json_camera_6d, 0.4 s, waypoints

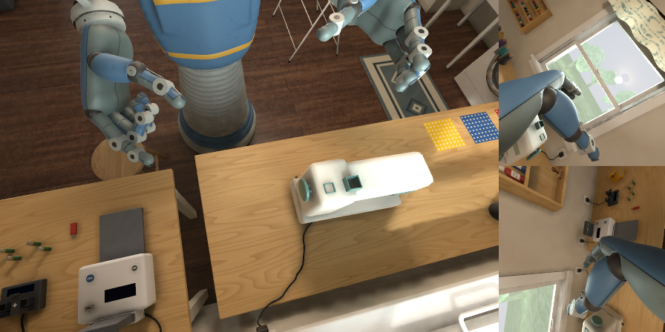R -179 -69 459, 79 61 -4, -56 74 37, 78, tips 27 2 198, 26 142 200, 10 70 120, -18 65 107. L 234 -227 457, -42 82 -38, -90 -41 11, 154, tips 26 17 196, 37 -167 199, 7 -168 200, -22 -169 194. Camera 1722, 5 -35 -94
{"right": {"position": [-0.179, -0.069, 0.459], "rotation": [-0.256, 0.271, -0.928, -0.560, 0.740, 0.371], "gripper": 0.078, "thumb": [0.027, 0.002, 0.198], "index": [0.026, 0.142, 0.200], "middle": [0.010, 0.070, 0.120], "ring": [-0.018, 0.065, 0.107]}, "left": {"position": [0.234, -0.227, 0.457], "rotation": [0.068, -0.391, -0.918, -0.904, -0.413, 0.109], "gripper": 0.154, "thumb": [0.026, 0.017, 0.196], "index": [0.037, -0.167, 0.199], "middle": [0.007, -0.168, 0.200], "ring": [-0.022, -0.169, 0.194]}}

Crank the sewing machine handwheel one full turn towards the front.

{"right": {"position": [-0.107, -0.040, 0.535], "rotation": [-0.322, 0.576, -0.751, -0.449, 0.606, 0.657], "gripper": 0.060, "thumb": [0.027, 0.014, 0.198], "index": [0.027, 0.133, 0.200], "middle": [0.011, 0.070, 0.118], "ring": [-0.018, 0.065, 0.105]}, "left": {"position": [0.234, -0.228, 0.457], "rotation": [0.066, -0.392, -0.917, -0.903, -0.414, 0.112], "gripper": 0.154, "thumb": [0.026, 0.017, 0.196], "index": [0.037, -0.167, 0.199], "middle": [0.007, -0.168, 0.200], "ring": [-0.022, -0.169, 0.194]}}
